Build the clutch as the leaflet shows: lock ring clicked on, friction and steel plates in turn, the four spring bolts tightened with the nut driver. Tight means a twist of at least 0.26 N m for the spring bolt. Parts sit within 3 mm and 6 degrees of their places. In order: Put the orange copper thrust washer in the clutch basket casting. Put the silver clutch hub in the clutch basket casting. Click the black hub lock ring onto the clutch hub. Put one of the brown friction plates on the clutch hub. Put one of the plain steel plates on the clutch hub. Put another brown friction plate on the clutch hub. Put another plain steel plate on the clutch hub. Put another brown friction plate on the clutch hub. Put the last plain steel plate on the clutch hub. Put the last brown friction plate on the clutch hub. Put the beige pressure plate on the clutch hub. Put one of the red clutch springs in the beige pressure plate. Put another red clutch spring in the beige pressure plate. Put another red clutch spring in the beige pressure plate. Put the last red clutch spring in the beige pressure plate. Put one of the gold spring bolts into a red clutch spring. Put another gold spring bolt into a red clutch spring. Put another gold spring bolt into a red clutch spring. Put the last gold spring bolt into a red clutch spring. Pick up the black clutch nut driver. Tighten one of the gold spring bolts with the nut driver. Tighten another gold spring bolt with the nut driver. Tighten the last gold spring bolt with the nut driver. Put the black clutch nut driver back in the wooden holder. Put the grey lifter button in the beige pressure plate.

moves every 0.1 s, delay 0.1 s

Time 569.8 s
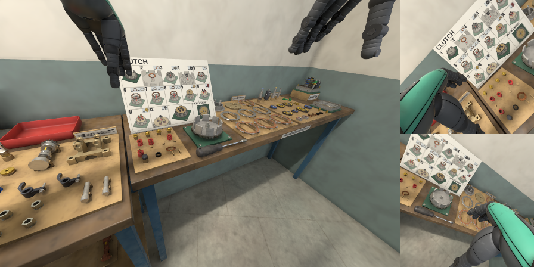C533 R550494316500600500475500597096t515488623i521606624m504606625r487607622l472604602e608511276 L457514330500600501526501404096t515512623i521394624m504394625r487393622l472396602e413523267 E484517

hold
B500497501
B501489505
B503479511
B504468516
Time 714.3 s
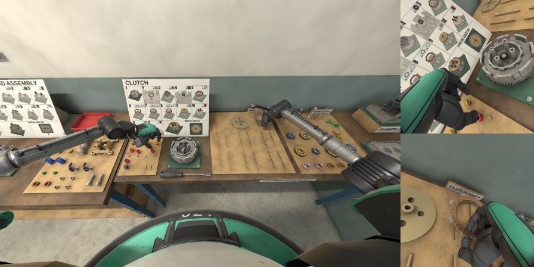C551 R587638383501600501537498593005t518532607i518560609m506544570r491540561l479540556e599572279 L445627341500600500445499417020t515478625i515429626m506456575r490460566l479461560e380555258 E497551

hold
R497498499m500500497r500501497l500500498
R483489491499498501500
R467480482498496501500m500500497l500500498
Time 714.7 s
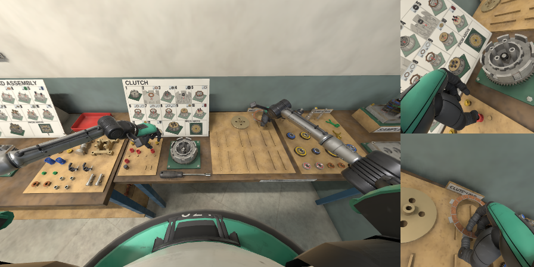C551 R586637382501600501537499593005t517532607i518559608m506544567r491540558l479540553e599572278 L445627341500600499445499417020t515478625i515429626m506456575r490460566l479461560e380555258 E497551

R457481476498492500500e510496492
R453487474499488500500t500504497m500501498r499501499l500501499e508497492
R452492473498486500500e505499493
R452493474498486500500e502501495
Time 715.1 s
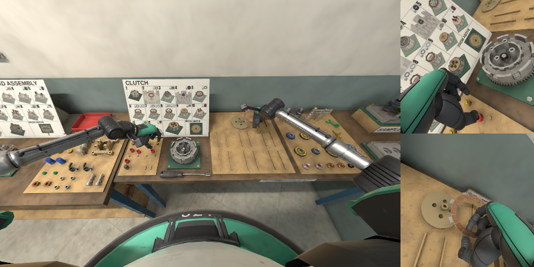C551 R566630371500600499522500598005t517532607i518559608m506544564r490541557l479541552e604571274 L445627341500600500445499417020t515478625i515429626m506456575r490460566l479461560e380555258 E497551

R452493474498485500500m500501499r500501499l500501499e500503498
R451493474499485501500e499504499
R452493474499485501500e496504501
R452493474498485500500e494504503
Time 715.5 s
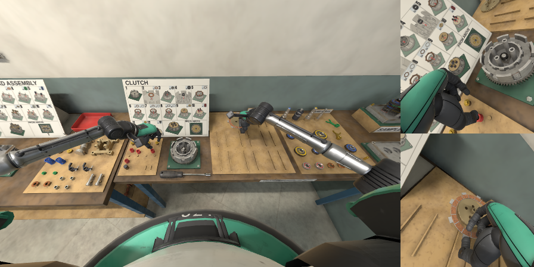C551 R548627362501600498504501600006t517532607i518559608m506545563r490542556l478542551e603572273 L445627341500600499445499417020t515478625i515429626m506456575r490460566l479461560e380555258 E497551

R452493474498486500500
R453494474499486500500
R456494476499484500500
R459496478499483500500
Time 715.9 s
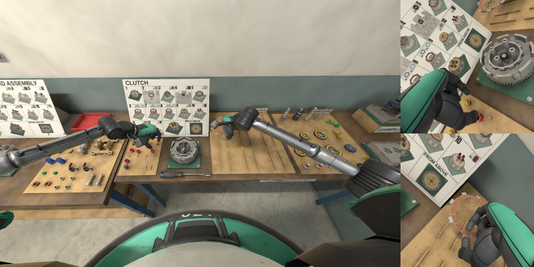C551 R528624351502600497482503598006t517532607i518559608m506545563r490542556l478542551e600574275 L445627341500600500445499417020t515478625i515429626m506456575r490460566l479461560e380555258 E497551

R462498480499482501500
R464499481498481501500
R465499481498481500500
R465500481499481500500
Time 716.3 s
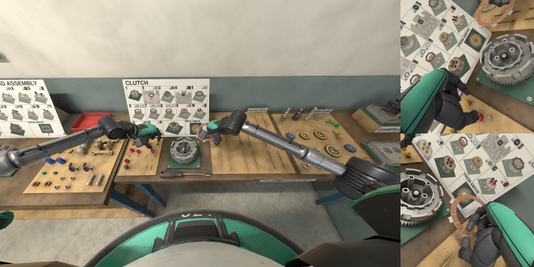C551 R511624342503600496457505590006t517532607i518559608m506545563r490542556l478542551e595577278 L445627341500600500445499417020t515478625i515429626m506456575r490460566l479461560e380555258 E497551

R465500481499482501500e488501510
R465500481499482501500
R463502480499485500500
R464503480499489500500
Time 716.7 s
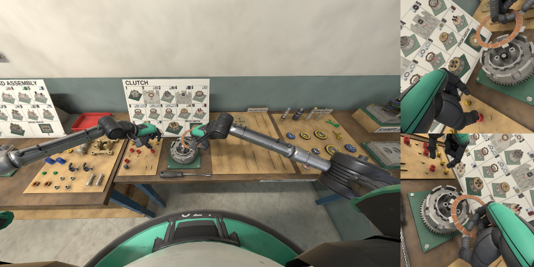C551 R496624334504600496434506575006t517532607i518559608m506545563r490542556l478542551e589578282 L445627341500600500445499417020t515478625i515429626m506456575r490460566l479461560e380555258 E497551

R476502487499494500500
hold
hold
R501500500500500501500
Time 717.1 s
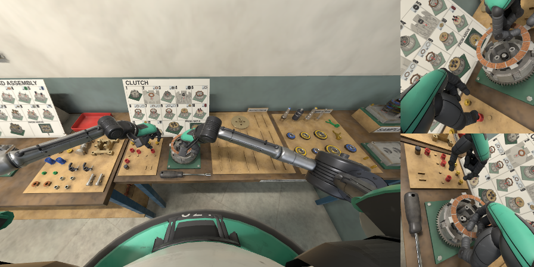C551 R488625329505600495429507570006t517532607i518559608m506545563r490542556l478542551e583580284 L445627341500600500445499417020t515478625i515429626m506456575r490460566l479461560e380555258 E497551

hold
hold
R500505501496501501500
R500511501492502502500
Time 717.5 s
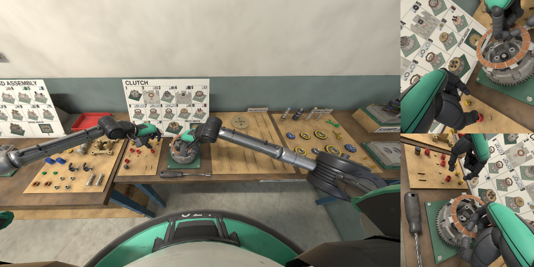C551 R488625329504600494429507570006t517532607i518559608m506545563r490542556l478542551e583580284 L445627341500600500445499417020t515478625i515429626m506456575r490460566l479461560e380555258 E497551

R500515501493502501500
R500515501
R501510500500500500500
hold
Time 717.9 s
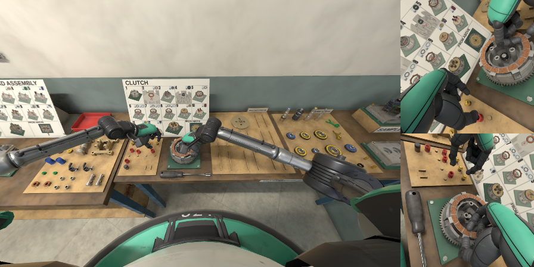C551 R488631329503599486430512571006t517532607i518559608m506545563r490542556l478542551e582581283 L445627341500600500445499417020t515478625i515429626m506456575r490460566l479461560e380555258 E497551

hold
hold
R499501500500501500500t501507496i502491496m500499501
R499502500499502499500t501508496i502491495r500500501l500499501
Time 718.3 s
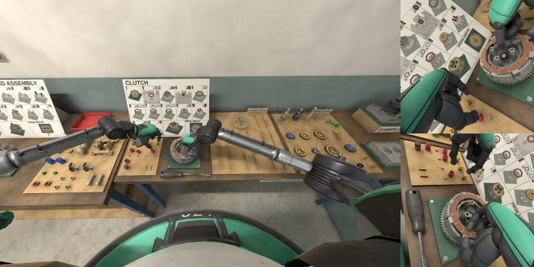C551 R488632329503599487430511571005t517532607i518559608m506545563r490542556l478542551e582581283 L445627341500600500445499417020t515478625i515429626m506456575r490460566l479461560e380555258 E497551

Rt500503499i500497499m500500501l500500501
R500502500500501499500t500499500i499501500m500501500r500500499l500501500
Rt500498500i499502500r500500499l500501499
Rt500497500i500503500
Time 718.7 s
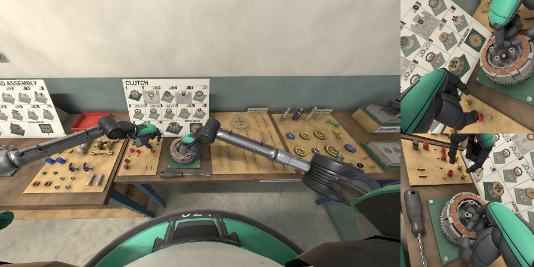C551 R488632330503599487432512572006t517532607i518560609m506545563r490542556l478542551e581582283 L445627341500600500445499417020t515478625i515429626m506456575r490460566l479461560e380555258 E497551

Rt500497500i500503500
Rt499495500i499507499m500500502r500500502l500499501
Rt500497499i499505499m500498505r500499504l501498504
Rm500499509r500498507l501497504
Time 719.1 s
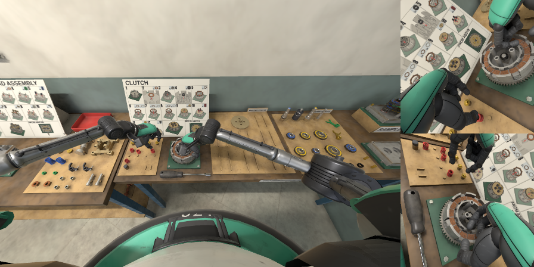C551 R488632330503599487432512572013t517527607i517565608m506545563r490542557l478542551e581582283 L445627341500600500445499417020t515478625i515429626m506456575r490460566l479461560e380555258 E497551

Rm500499510r500499506l501499503
R500502500t500501500l501498503
Rm500501507r500501503l501498503
Rm500502507r500500502
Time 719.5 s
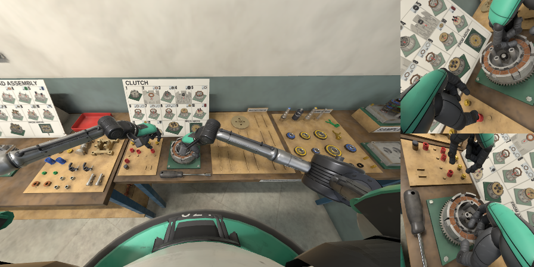C551 R488631330503599487432511572014t517526606i517567608m506542573r490541563l479539556e581582283 L445627341500600500445499417020t515478625i515429626m506456575r490460566l479461560e380555258 E497551

Rm500503507r500500502l500500502
hold
R501500501t500497500i500503500m499503503
R506489506t499494500i499505500m499502501l500501501
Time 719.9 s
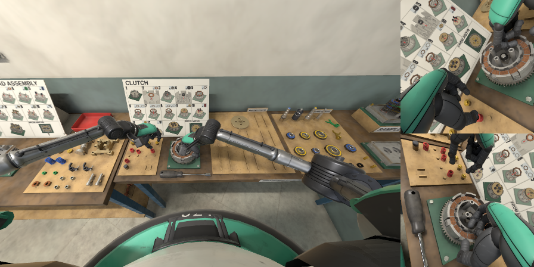C551 R488631329503599487432511572014t517527606i517567608m507544578r490541565l479538558e581582283 L445627341500600500445499417020t515478625i515429626m506456575r490460566l479461560e380555259 E497551

R513478513m499502501
R525481523i499503500m500499496
R536493529t500499500m501498496
R541500532499501500500
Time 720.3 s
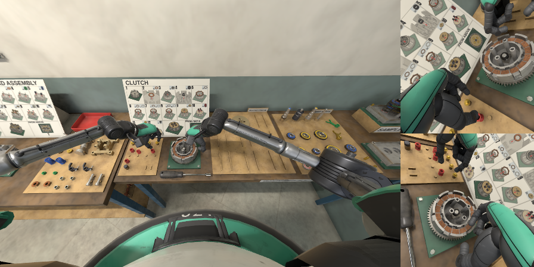C551 R496625336504599487432512572023t516521606i517572608m506545578r490541565l479539559e585578284 L445627341500600500445499417020t515478625i515429626m506456575r490460566l479461560e380555258 E497551

R538501531500504500500m500499498
R531502527501510500500
R525502522502515499500e508495498
R523503519502518499500
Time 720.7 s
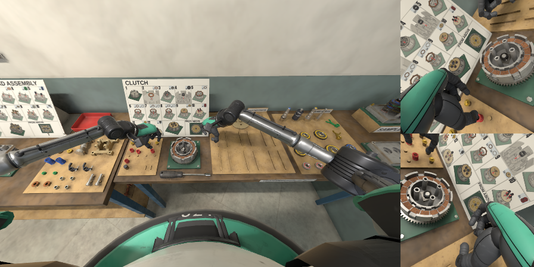C551 R510626348502599486439512578022t517521606i517573608m506543575r490541565l479539559e591575283 L445627341500600500445499417020t515478625i515429626m506456575r490460566l479461560e380555258 E497551

R522502518502518499500
R522503518502518499500
R523503518502519498500
R523504518502519498500
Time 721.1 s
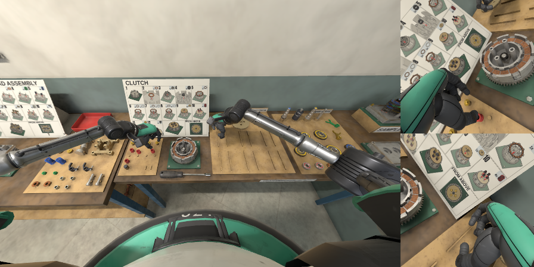C551 R520627357500599489462511592022t517521606i517573608m506543575r490541565l479539559e593574283 L445627341500600500445499417020t515478625i515429626m506456575r490460566l479461560e380555258 E497551

R522504518502518499500
R522503519502518499500
R522503519502518498500
R522503518502518498500
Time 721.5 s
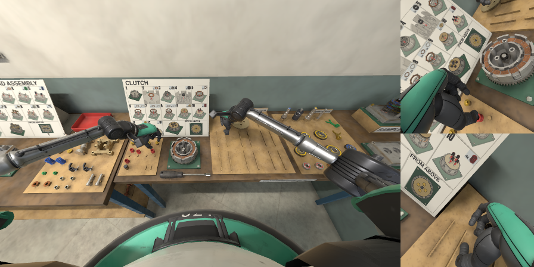C551 R530629365499600491489509599022t517521606i517573608m506543575r490541565l479539559e592575282 L445627341500600500445499417020t515478625i515429626m506456575r490460566l479461560e380555258 E497551

R522503518502518499500
R522503518502519499500
R522503519502519498500
R522502519502518498500
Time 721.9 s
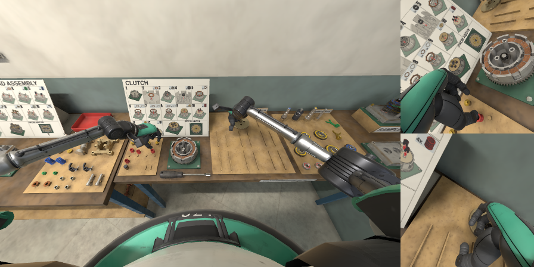C551 R540631374498600494520507598022t517521606i517573608m506543575r490541565l479539559e588576284 L445627341500600500445499417020t515478625i515429626m506456575r490460566l479461560e380555258 E497551

R522503519503518498500
R522503518503518499500
R522503518502518499500
R522502519502518498500e487495512
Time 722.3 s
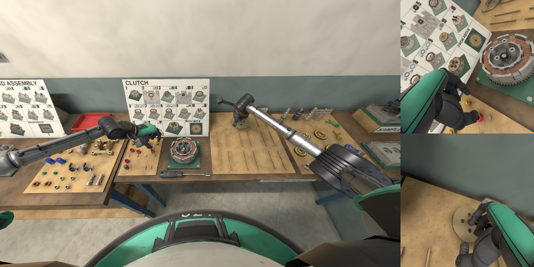C551 R550632382498600497545504589022t517521606i517573608m506543575r490541565l479539559e584576287 L445627341500600500445499417020t515478625i515429626m506456575r490460566l479461560e380555258 E497551

R522503518502518498500e485494513
R523503518502519498500e483494513
R520503517502517499500
R512501511502511499500
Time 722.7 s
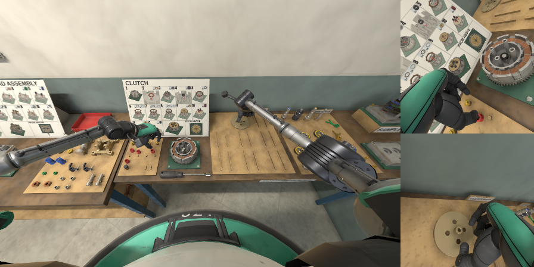C551 R559634389500600499567501574022t517521606i517573608m506543575r490541565l479539559e577573293 L445627341500600500445499417020t515478625i515429626m506456575r490460566l479461560e380555258 E497551

hold
hold
R500500499
R500502500
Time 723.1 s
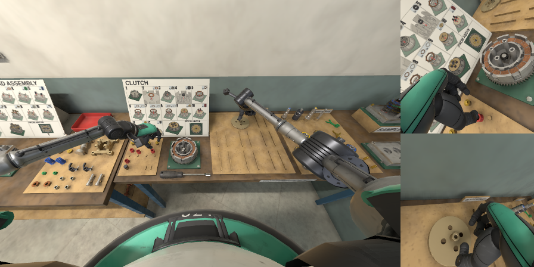C551 R560634390500600500570500572022t517521606i517573608m506543575r490541565l479539559e576573294 L445627341500600500445499417020t515478625i515429626m506456575r490460566l479461560e380555258 E497551

R499513501
R497524502
R497528501
R499523500
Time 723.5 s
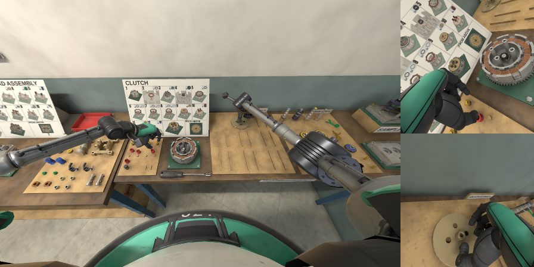C551 R559641391500600500570500572022t517521606i517573608m506543575r490541565l479539559e573574294 L445627341500600500445499417020t515478625i515429626m506456575r490460566l479461560e380555258 E497551

R500513499
hold
hold
Rt500503500i500497500
Rt501505500i501495500
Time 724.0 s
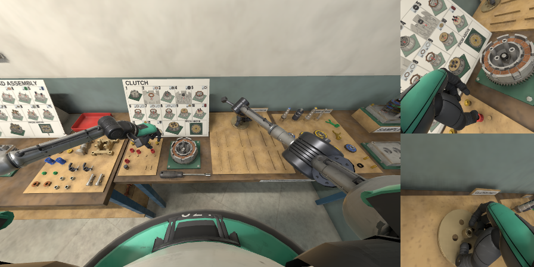C551 R559645391500600500570500572022t517521606i517573608m506543575r490541565l479539559e569575294 L445627341500600500445499417020t515478625i515429626m506456575r490460566l479461560e380555258 E497551

Ri501495500
Ri501495500
Ri500495500
Rt500501500i500495500
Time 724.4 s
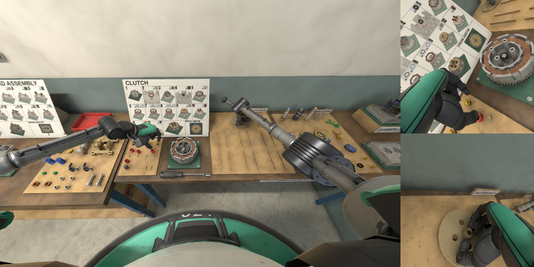C551 R559645391500600500570500572014t518526606i518567608m506543575r490541565l479539559e570575294 L445627341500600500445499417020t515478625i515429626m506456575r490460566l479461560e380555258 E497551

Rt500502500i500495500
Rt500503500i501495500
Rt500504500i501495500
Rt500504500i500500499
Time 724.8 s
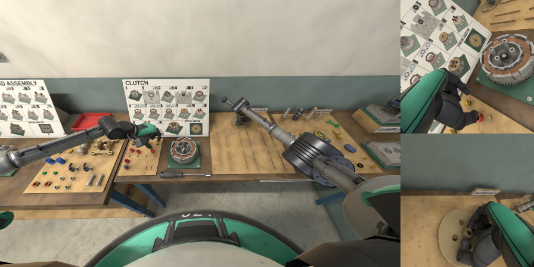C551 R559645391500600500570500572009t517529606i518561608m506543574r490541565l479539559e570575294 L445627341500600500445499417020t515478625i515429626m506456575r490460566l479461560e380555258 E497551

Rt500504500
Rt500501499i500497499
Rt500504497i501492497m500500497r500500498l500500498
Rt501508496i502488495r500500497
Rt501510496i502489495m500500497l501500497
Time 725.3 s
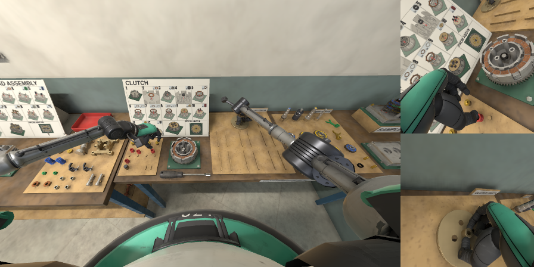C551 R559645391500600500570500572005t517531606i518559607m506543573r490541565l479539558e570575294 L445627341500600500445499417020t515478625i515429626m506456575r490460566l479461560e380555258 E497551

Rt501510496i502489495m500500497r500500497
Rm500500497r500500497l501501498
Rm500500497l500500498
Rm500500497r499500497l500500498
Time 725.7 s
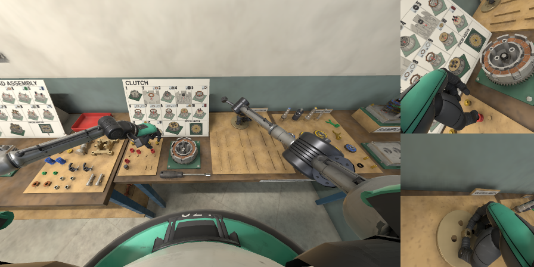C551 R559645391500600500570500572005t517532606i518559608m506543569r491541561l479539556e570575294 L445627341500600500445499417020t515478625i515429626m506456575r490460566l479461560e380555258 E497551

R500498500
R499487499i502488494m500500497r500501497l500501498
R496477496500499500500
R489476489500492500500m500500497r500501498l500501498
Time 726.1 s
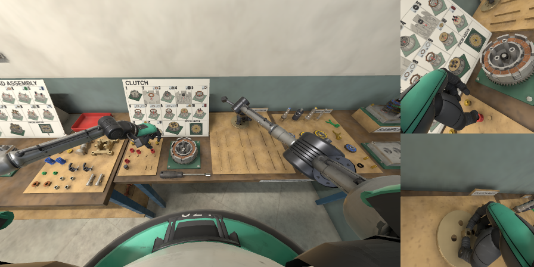C551 R559643391500600500570500572004t518532606i518559609m506543566r490541559l479540554e571575294 L445627341500600499445499417020t515478625i515429626m506456575r490460566l479461560e380555258 E497551

R483482482499485500500
R479487478499482501500e526503485
R477489477499482501500i503488493m500502499r500501499l500501499e524502486
R477491476499482500500e521501487
